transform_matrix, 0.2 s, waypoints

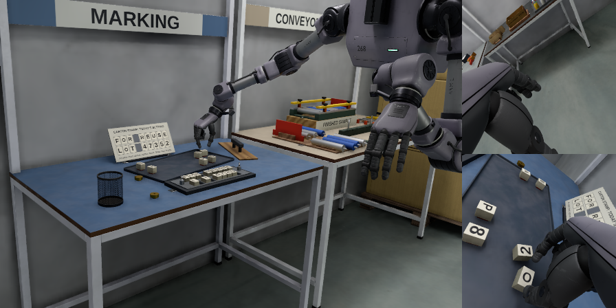R 315 -702 56, 1 0 -100, 100 9 1, 20, tips 15 22 124, 23 71 125, 5 43 74, -11 40 66, -27 38 60. L 380 330 260, 1 0 -100, -91 -42 -1, 96, tips 15 12 123, 26 -105 124, 5 -106 125, -16 -106 122, -40 -102 103. Base. Camera 1072 939 501, -46 -85 -26, -88 47 5
right matrix: -0.092 0.996 0.006 0.315 0.996 0.092 0.001 -0.702 0.001 0.006 -1.000 0.056; gripper: 0.020; thumb: 0.015 0.022 0.124; index: 0.023 0.071 0.125; middle: 0.005 0.043 0.074; ring: -0.011 0.040 0.066; little: -0.027 0.038 0.060
left matrix: 0.422 -0.906 0.005 0.380 -0.906 -0.422 0.003 0.330 0.000 -0.006 -1.000 0.260; gripper: 0.096; thumb: 0.015 0.012 0.123; index: 0.026 -0.105 0.124; middle: 0.005 -0.106 0.125; ring: -0.016 -0.106 0.122; little: -0.040 -0.102 0.103
base: 0.000 0.000 0.000

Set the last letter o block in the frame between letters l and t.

right matrix: -0.096 0.995 0.002 0.314 0.995 0.096 -0.005 -0.703 -0.005 0.001 -1.000 0.051; thumb: 0.015 0.023 0.124; ring: -0.012 0.041 0.065; little: -0.028 0.038 0.058
left matrix: 0.410 -0.912 -0.003 0.380 -0.912 -0.410 0.002 0.330 -0.004 0.002 -1.000 0.260
